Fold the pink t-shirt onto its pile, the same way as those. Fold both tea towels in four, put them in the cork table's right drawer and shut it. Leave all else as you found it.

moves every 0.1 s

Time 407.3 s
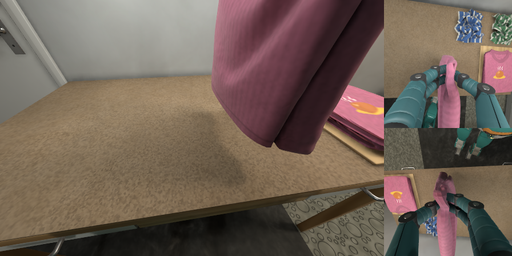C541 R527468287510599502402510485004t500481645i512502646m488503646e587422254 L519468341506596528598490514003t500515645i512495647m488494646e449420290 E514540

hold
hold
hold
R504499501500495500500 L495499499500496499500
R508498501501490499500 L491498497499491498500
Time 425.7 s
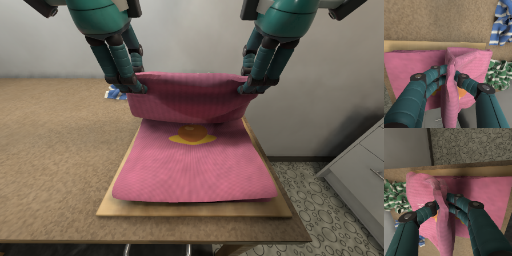C541 R528525307500597526499526403003t500482645i512501646m488503646e600458277 L475525308500597526501474597002t500515645i512495647m488494646e413431274 E500540

R500513485498500500500 L499513485498500500500e501503502
R500513485498500500500 L499513486497499500500e501502502
R500513485497500500500 L500512486
R500513485 L500512485498500500500
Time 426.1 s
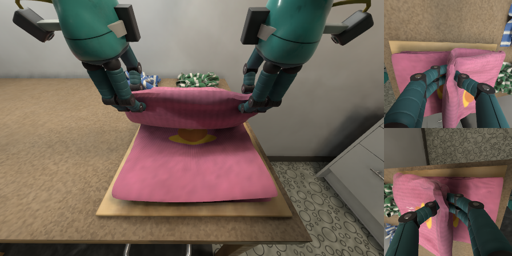C541 R528531300500597522499522403003t500482645i512502646m488503646e601461277 L474531301500597523501477597002t500515645i512495647m488494646e413432276 E500540

R500512485498500500500 L500512484498500499500
R499512484498500500500 L500513484498500499500
R500512484498500500500 L500512484497500500500
R500512484498500500500 L500512484
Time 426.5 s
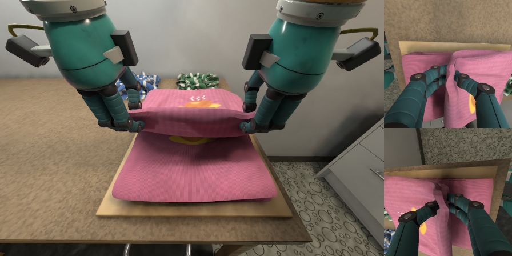C541 R528536293500598520499520402003t500482645i512502646m488503646e601464277 L474536294500598520501480598002t500515645i512495647m488494646e413436277 E500540

R500511484498500500500 L499512484498500500500
R500511483498500500500 L499511484498500500500
R499510483498500500500 L500510483498500500500e504504503
R499510483497500500500 L500510483498500500500e505504503
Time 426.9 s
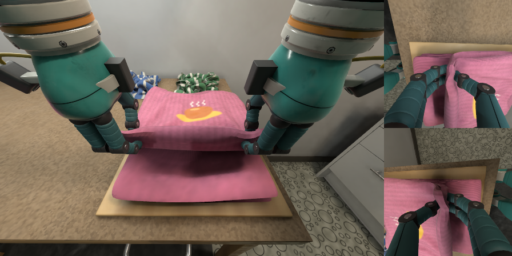C541 R528541286500599517499517401003t500482645i512502646m488503646e601468277 L474541287500599517501483599002t500515645i512495647m488494646e414438278 E500540

R500510483 L500509483498500500500
R500509482498499500500 L499509482497500500500
R500508483498500500500 L499508483
R500504490 L500505490
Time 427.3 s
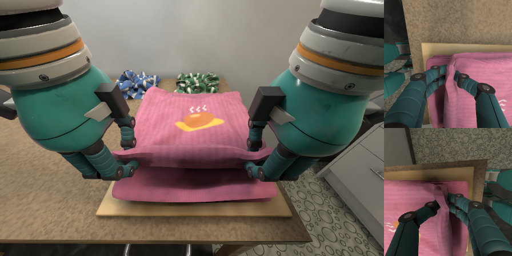C541 R528544279500599514499514401003t500482645i512502646m488503646e600471277 L474544280500599514501486599002t500515645i512495647m488494646e415441279 E500540

R500502496499500500500
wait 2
R500500500
hold
L500499499
L500499497
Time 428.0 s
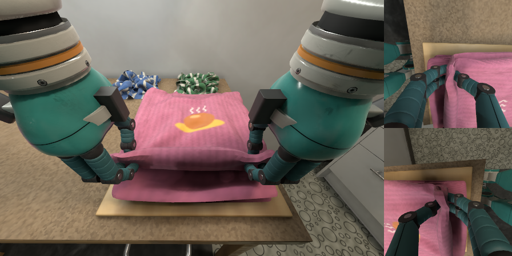C541 R528545278500599514499514401003t500482645i512502646m488503646e600472277 L474545279500599514501486599002t500515645i512495647m488494646e415442280 E500540

hold
hold
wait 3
R501501499 L501500499
R501501498 L502501498499500500500
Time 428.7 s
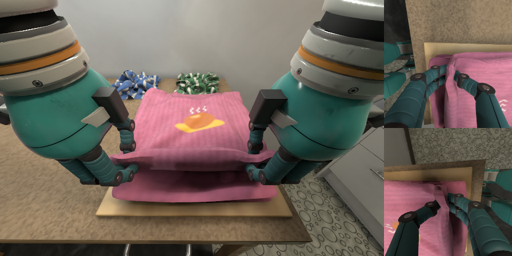C541 R528545278500599514499514401003t500482645i512502646m488503646e601472277 L474545278500599514501486599002t500515645i512495647m488494646e415442280 E500540

R502501497 L502501498
R502501497 L502501498
R502501497499499500500 L502502498499500500500
R502502497 L502502498
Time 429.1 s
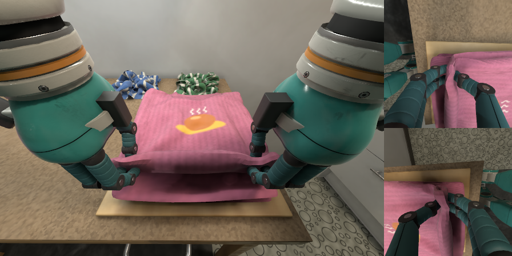C541 R529545277500599513500513401004t500482645i512502646m488504646e601472277 L475545277500599513501487599002t500514645i512495647m488494646e416442280 E500540

hold
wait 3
R501500499t500525488i500482489m500481489 L500500499t500476488i500520489m500518490
R501500498t500514494i500494495m500494495 L500500498t500487493i500507494m500507495
R500500497499501500500t500496500i500517500m500516500 L501500497t500507500i500486500m500486500
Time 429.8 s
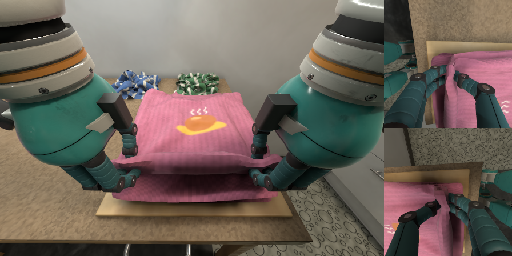C541 R529545277500599513500513401004t500482645i512503646m488504646e602472276 L475545277500599513501487599003t500514644i512495647m488494646e416443280 E500540

R500500497t500484501i500528500m500529500 L501499497499499501500t500520501i500473500m500474500
R500500497t500480501i500529500m500529500 L500499497t500523502i500471500m500472500
R500500498t500483501i500522500m500521500 L500500498t500518501i500480500m500480500
R500500498499500500500t500493500i500510500m500508500 L500500498t500507500i500491500m500492500
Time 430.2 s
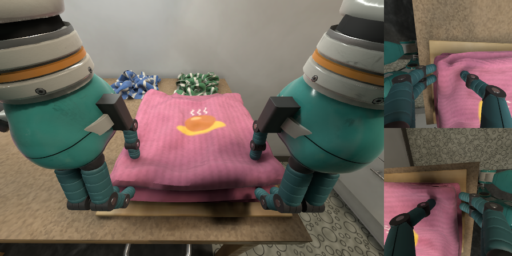C541 R529545275500599512499512401049t500465645i512531647m488533646e602472276 L476545276499599512501488599050t500534646i512468647m488467646e417443281 E500540

R500499497t500499500i500503500 L500500497t500501500i500498500
R500499498 L500500497499500500500
R500500498 L500500497
R500500498499500500500t500501500 Lt500499500
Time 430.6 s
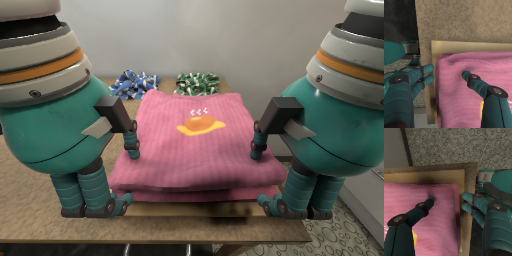C541 R529545274500599512499512401053t500464645i512534647m488534647e602472276 L476545274499599511501489599053t500536645i512466647m488465646e417443281 E500540

R500500497 L500500498
R500500498 L500500497
R500500498 L500500497499500500500
R500500497499500500500 L500499498e501497499
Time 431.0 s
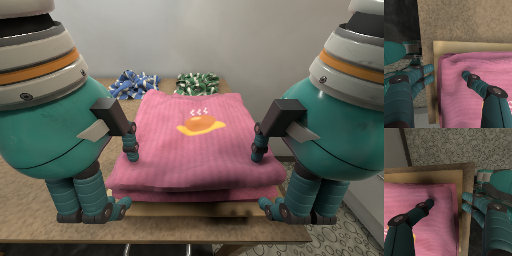C541 R529545273500599511499511401053t500465645i512534647m488534647e602472276 L476545273499599510501490599052t500535645i512466647m488465646e417443281 E500540

L500499498e501496499
R500500499 Le501498500
R500500499
hold
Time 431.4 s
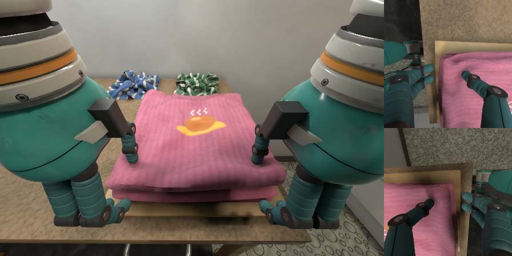C541 R529545272500600510499510400053t500465645i512534647m488534647e602472276 L476545273499600510501490600052t500535645i512466647m488465646e418442281 E500540

hold
hold
hold
R500500499
R500500498
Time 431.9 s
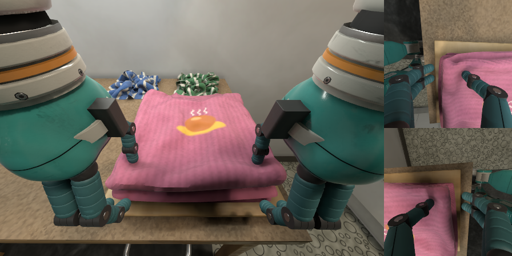C541 R529545272500600510499510400053t500465645i512534647m488534647e602472276 L476545273499599510501490599052t500535645i512466647m488465646e418442281 E500540

hold
hold
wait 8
R500489499498500500500 L499489498497501499500
R500478498496500501500 L499478497495501499500
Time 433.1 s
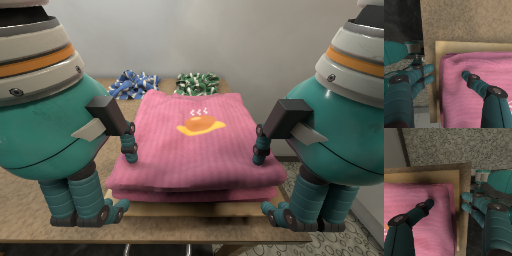C541 R529543272500600508499508400053t500465645i512534647m488534647e602471276 L476543272500600508501492600052t500535645i512466647m488465646e416441280 E500540

R500474499496500501500 L499474498496500500500
R501476500497500500500 L499476500497500500500
R502476503498500500500 L497476503498500500500e492481489
R503476505498500500500e504480497 L496476505498500500500
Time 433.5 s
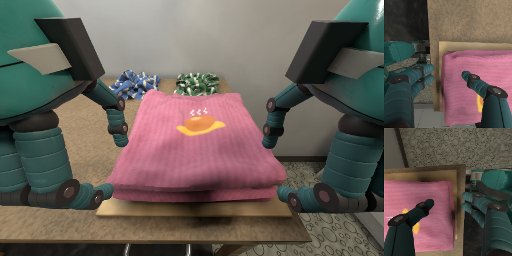C541 R530532272499600504499504400053t500465645i512534647m488534647e604463276 L475532273500600504501496600052t500535645i512466647m488465646e412432275 E500540

R505476507 L495476506
R506477509499500500500 L493477508499500500500
R508477511498500500500 L492477511499500500500
R509477512 L491477513498500500500
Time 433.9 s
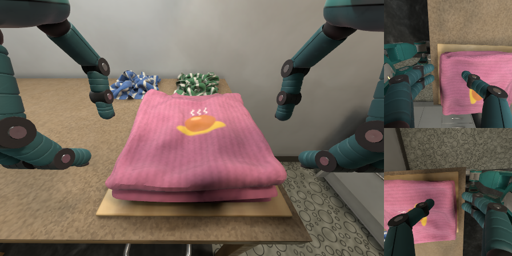C541 R532521276499600502499502400053t500465645i512534647m488534647e607456273 L472521276501600502501498600052t500535645i512466647m488465646e406427270 E500540

R510478515499500500500 L490478515
R510480515498500499500 L490480516499500501500
R506487510 L494488510
R502496503500500500500
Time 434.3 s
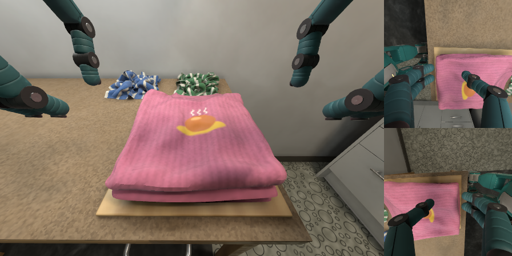C541 R536513281500600500499500400053t500465645i512534647m488534647e610451270 L468514282500600500501500600052t500535645i512466647m488465646e402425265 E500540

L500500501500500500500
hold
hold
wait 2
R500501501
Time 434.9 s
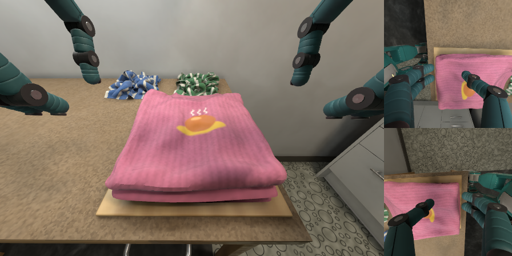C541 R536513281500600500499500400053t500465645i512534647m488534647e610451270 L468513282500600500501500600052t500535645i512466647m488465646e402425265 E500540

L500501501
hold
hold
hold
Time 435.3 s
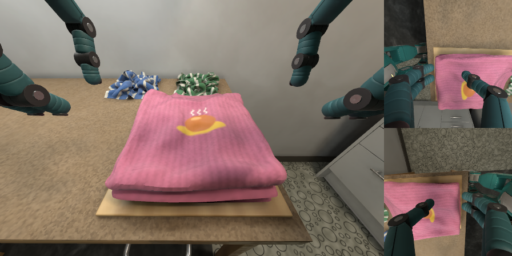C541 R536513281500600500499500400053t500465645i512534647m488534647e610451270 L468514282500600500501500600052t500535645i512466647m488465646e402425266 E500540

R500499519502500500500 L500499518502500500500
R501498538505500500500 L501498537505500500500e506501504
R501499544505500499500 L501498544505500500500e508501506
R501498544506500499500 L501497544506500500500
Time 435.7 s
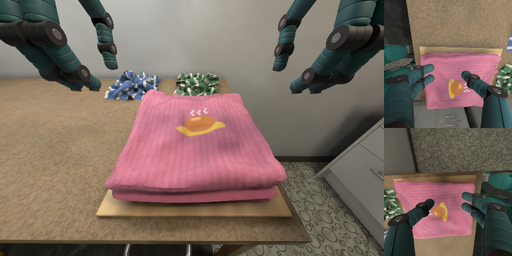C541 R536513297500600506499506400052t500465645i512534647m488534647e608452271 L468513298500600506501494600052t500535645i512466647m488465646e404426267 E500540

R501498543506500500500 L500498543506500500500
R501497543506500500500 L501496543506500500500
R501498543506500500500e490499507 L501497542506500500500
R501498543506500500500e489499507 L501498543506500500500
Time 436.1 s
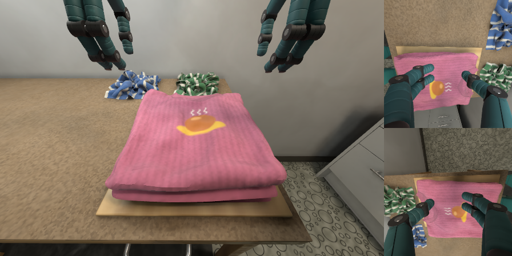C541 R536512316500599514499514401052t500465645i512534647m488534647e604452274 L469512317500599514501486599052t500535645i512466647m488465646e408429271 E500540

R501498543506500500500e487501508 L500498543506500500500
R500497543506500500500 L501497543506500500500
R500498542506500500500 L501498542506500500500
R501498540506500499500 L501498540506500499500
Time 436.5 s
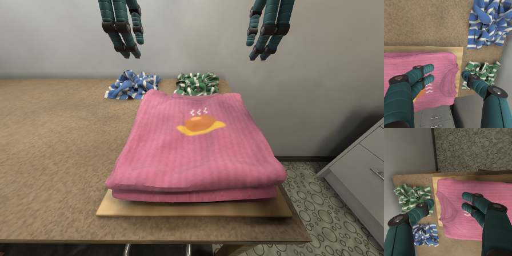C541 R537511335500597522499522403052t500465645i512534647m488534647e598453278 L469511336500597522501478597052t500535645i512466647m488465646e414432276 E500540

R501499525 L500499525
hold
hold
hold
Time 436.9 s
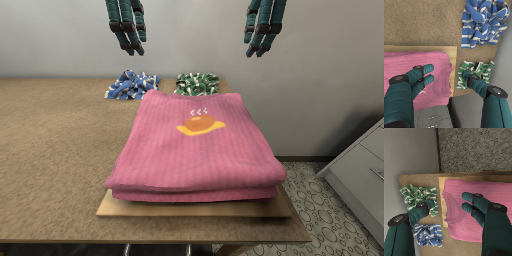C541 R537511340501597524499525403052t500465645i512534647m488534647e595454280 L469511340501597524501476597052t500535645i512466647m488465646e416434277 E500540

hold
hold
R500501500 L500501500
R500502500 L500501500
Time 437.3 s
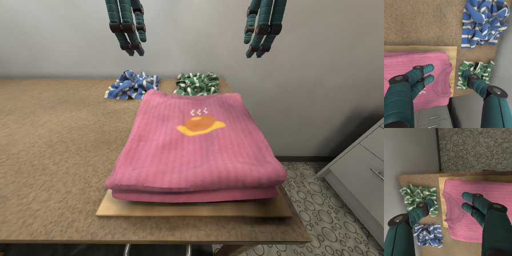C541 R537511340501597525499525403052t500465645i512534647m488534647e595454279 L469511340501597524501476597052t500535645i512466647m488465646e416434277 E500540

L500502500
hold
hold
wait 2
B501503500
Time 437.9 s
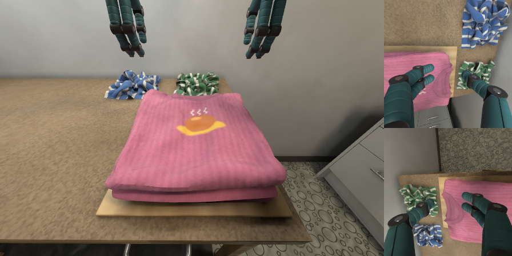C541 R537511340501597524499524403052t500465645i512534647m488534647e595454280 L469511340501597524501476597052t500535645i512466647m488465646e416434277 E500540

B502507500
B502512500
B503516499
B504520499
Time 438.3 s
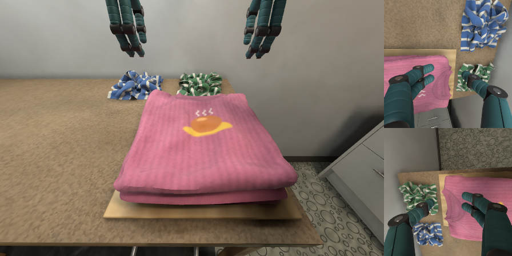C541 R537511340501597524499524403052t500465645i512534647m488534647e595454280 L469511340501597524501476597052t500535645i512466647m488465646e415434277 E500540

R499500500 B505523499
B506526500
B507529499
B507532499
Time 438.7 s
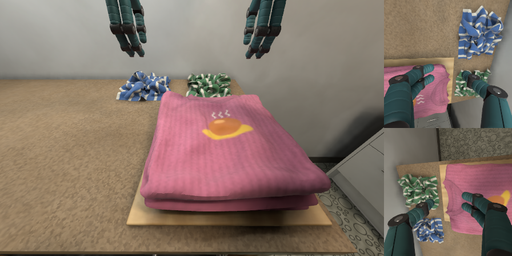C541 R537511340501597524499524403052t500465645i512534647m488534647e595454280 L469511340501597524501476597052t500535645i512466647m488465646e415434277 E500540

B508534499
B508536499
B508537499
B508537499
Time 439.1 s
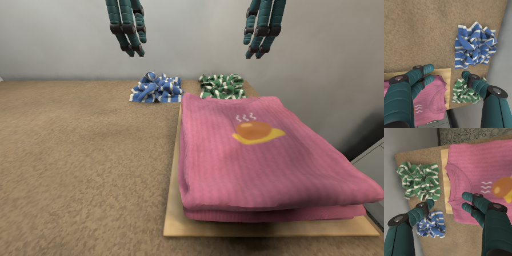C541 R537511340501597524499524403052t500465645i512534647m488534647e595454280 L469511340501597524501476597052t500535645i512466647m488465646e415434277 E500540

R500500500 B508537499
B508536499
B508535499
B508534499
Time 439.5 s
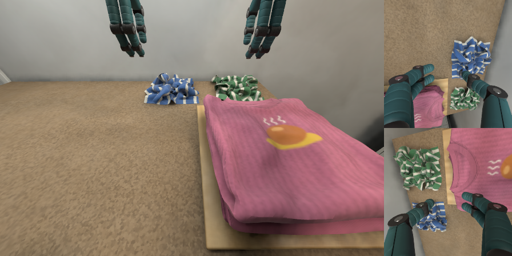C541 R537511340501597524499524403052t500465645i512534647m488534647e595454280 L469511340501597524501476597052t500535645i512466647m488465646e416434277 E500540

B507532499
B507530499
B506527499
B505523499
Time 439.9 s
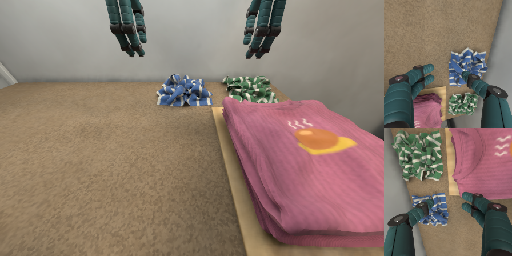C541 R537511340501597524499524403052t500465645i512534647m488534647e595454280 L469511340501597524501476597052t500535645i512466647m488465646e416434277 E500540

B504520500
B504516500
B503512500
B502508500
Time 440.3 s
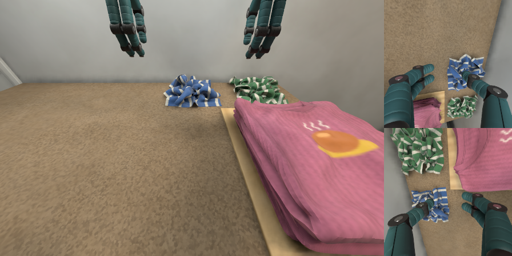C541 R537511340501597524499524403052t500465645i512534647m488534647e595454280 L469511340501597524501476597052t500535645i512466647m488465646e416434277 E500540

hold
hold
hold
E497495
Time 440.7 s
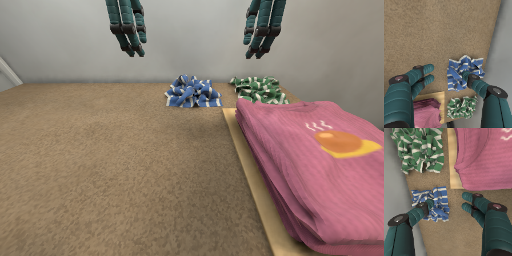C541 R537511340501597524499524403052t500465645i512534647m488534647e595454280 L469511340501597524501476597052t500535645i512466647m488465646e415434277 E500540

E484478
E470459
E464452
E473464
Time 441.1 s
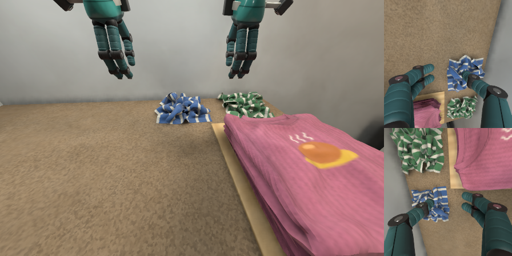C533 R526514342498597524509524403052t500465645i512534647m488534647e589457287 L458514335498597524492476597052t500535645i512466647m488465646e411437268 E494533

hold
hold
hold
hold
hold
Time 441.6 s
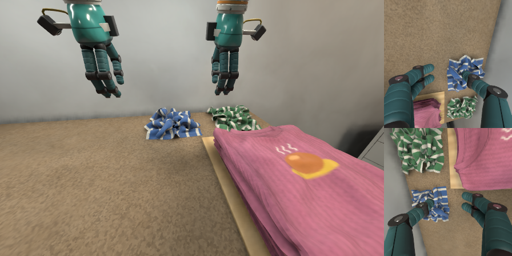C529 R520516342497597524514524404052t500465645i512534647m488534647e586459291 L453516333497597524487476596052t500535645i512466647m488465646e409439262 E491529

hold
B501500500
B509500500
B520500499
B526499499
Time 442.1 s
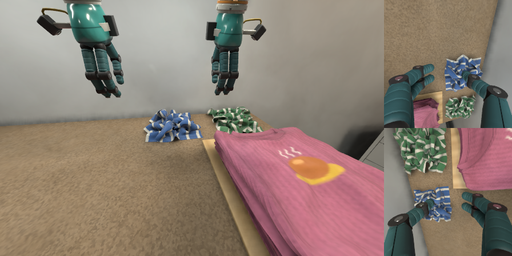C529 R520516342497597525514525404052t500465645i512534647m488534647e586459291 L453516333497597525487475596052t500535645i512466647m488465646e409439262 E491529

B521499499
hold
hold
hold
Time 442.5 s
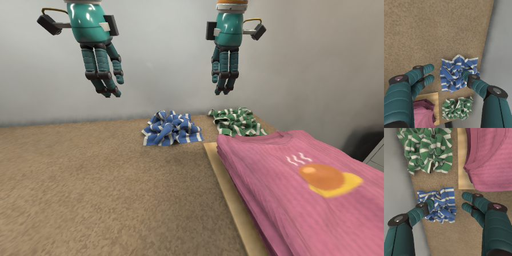C529 R520515342497597525514525404052t500465645i512534647m488534647e586459292 L453516333497597524487475596052t500535645i512466647m488465646e409439263 E491529

hold
hold
hold
hold
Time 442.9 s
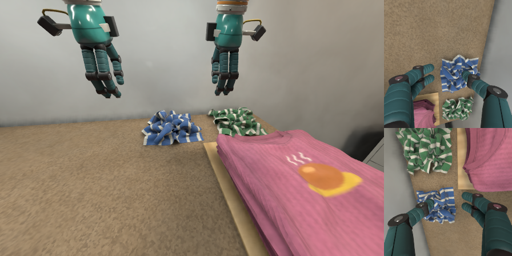C529 R520516342497597524514524404052t500465645i512534647m488534647e586459291 L453516333497597524487476596052t500535645i512466647m488465646e409439262 E491529

hold
hold
hold
R494511505497500500500t500507500i500492500m500492500 L504511506497500500500t500492500i500508500m500507500
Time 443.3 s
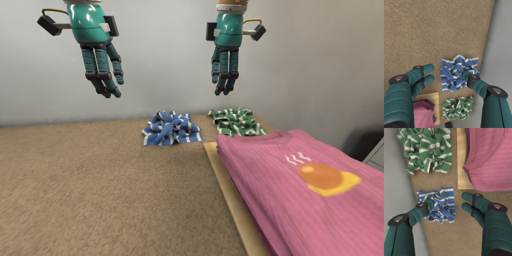C529 R519516343497597524514524404052t500465645i512534647m488534647e586459291 L453516333497597524487476596052t500535645i512466647m488466646e409439262 E491529

R488525508494500499500t500512500i500488500m500488500 L509525511494500499500t500488500i500512500m500512500
R486536510492499499500t500512500i500488500m500488500 L510536514493499499500t500489500i500512500m500512500
R486538511492499499500t500507499i500495499m500495499 L509537515492499499500t500493498i500505499m500505499
R486538510493500499500t500502500i500497500m500497500 L510537514492500499500t500497500i500503500m500502500
